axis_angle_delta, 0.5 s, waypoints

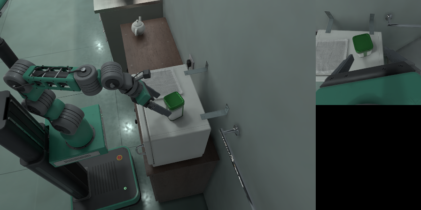R 488 -140 1267, 62 -8 -78, 12 -98 19, 110. Camera 367 -656 2020, 11 56 -82, 96 -27 -5

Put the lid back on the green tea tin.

position: 3.6 1.3 -5.4; rotation: 0.71 -0.62 0.34 20.2
